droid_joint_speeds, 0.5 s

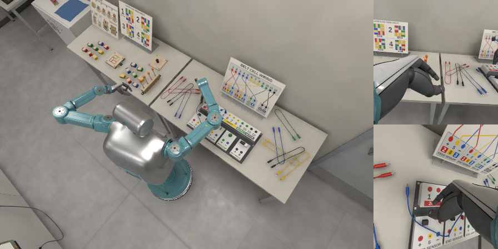R joints 91 31 -83 74 77 -99 93, 548 -203 948, -40 32 -86, 50 -71 -50, 9, tips 15 30 124, 15 64 126, 6 44 74. L joints 64 113 -67 131 129 -25 16, 377 323 1060, 6 -70 -71, -100 -9 0, 9, tips 15 -29 125, 15 -64 126, 6 -44 75. Torso joints 297. Base. Camera -159 -583 2387, 31 27 -91, 41 -90 -13

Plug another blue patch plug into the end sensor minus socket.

[-0.05, -0.29, -0.23, 0.21, -0.43, -0.21, 1.38, 0.91, 0.000, 0.000, 0.000, 0.000, 0.000, 0.000, 0.000, 0.000, 0.000, -0.01, -0.01, -0.01, 0.00, -0.01, 0.01, 0.00, 0.90, 0.000, 0.000, 0.000, 0.000, 0.000, 0.000, 0.000, 0.000, 0.000, 0.004, 0.000, 0.000, 0.000]
